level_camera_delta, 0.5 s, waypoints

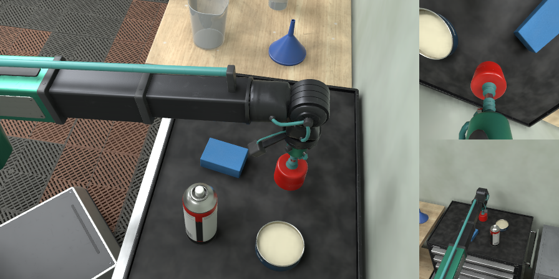R 168 757 480, 0 100 0, -57 0 82, 0. Camera 1811, 0 81 58, 100 0 0

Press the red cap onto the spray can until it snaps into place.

R457391476500500500500
